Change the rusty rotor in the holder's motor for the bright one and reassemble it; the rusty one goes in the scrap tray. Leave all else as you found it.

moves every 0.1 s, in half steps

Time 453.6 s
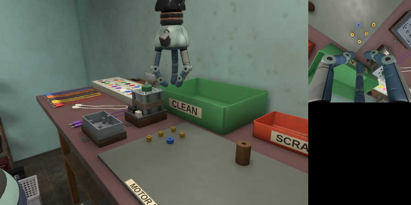C518 R513536400499600500429499570025t500479646i518510646m483510646e457424354

R500588500
R498588499
R500586500
R500584500
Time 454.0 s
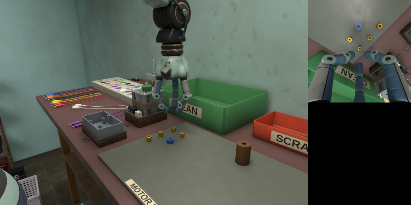C518 R513555400499600500429500570026t500479647i518510646m482510646e465431360

R500566500
R500542500
R498520499
hold
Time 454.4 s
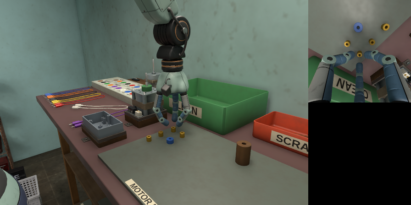C518 R513563400500600500429500571026t500479647i518510646m482510646e469436363

hold
hold
R502510501
R501522503t500505500i496498500m503499501
R499526502
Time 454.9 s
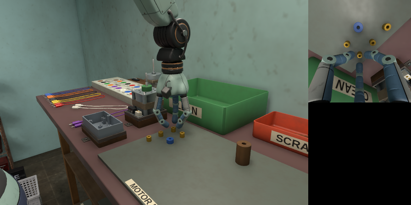C518 R513566401500600500429500571025t500480647i518510646m482510646e470438364

R500522500t500505500m504498500
R500514500t500505500i496498500m505497500
Rt500505500i496498500m505497500
Rt500505500i496498500m505497500
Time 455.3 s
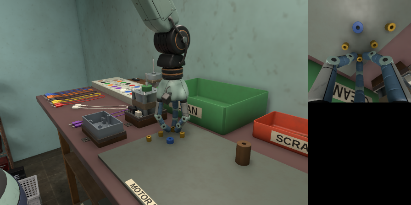C518 R513569401500600500429500571013t500486647i513508647m487508647e471439365

Rt500505500i496498500m505497500
Rt500502499i498498499m503498498
Rt500505497i493496496m507496496
R500498500t500509494i488493492m512493492
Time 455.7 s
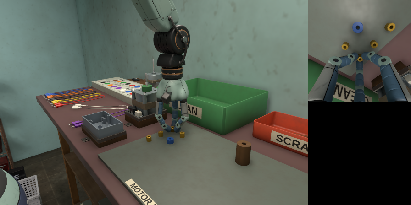C518 R513568401500600500429500571010t500488647i512507647m489506647e471439365

R500486500t500510494i487493492m512493492
R500468500t500509495
R500444500m511494494
R500422500i488493493
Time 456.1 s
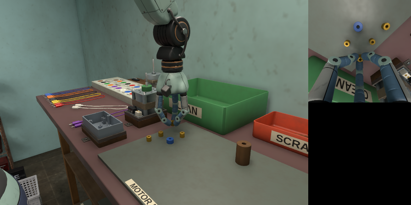C518 R513562401500600500429500571008t500489646i511507646m489506646e468435363

R499408502m511495494
R497402507500496500500
R490412528500486500500
R480426555499476502500
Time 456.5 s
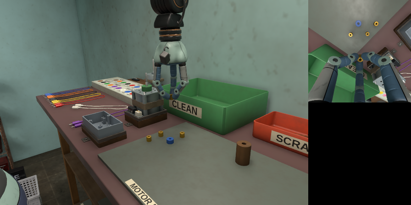C518 R512541403500600500426500567008t500489646i511507646m489506646e460427358

R472448575499466502500
R467464586500460500500
R464472591500460500500
R464474591500460500500
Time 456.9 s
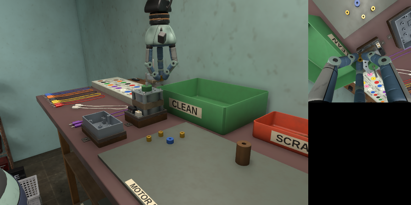C518 R505532421500600500410500544008t500489646i511507646m489506646e456428363

R464474591502458501500
R463474589501458503500
R467484581499462502500
R472502569500468500500
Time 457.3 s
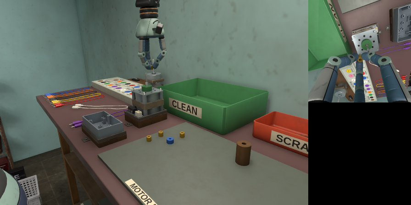C518 R498527440500600499401500515008t500489646i511507646m489506646e454433373

R484528541502482501500
R495548515502494501500
R499550502
R500540500
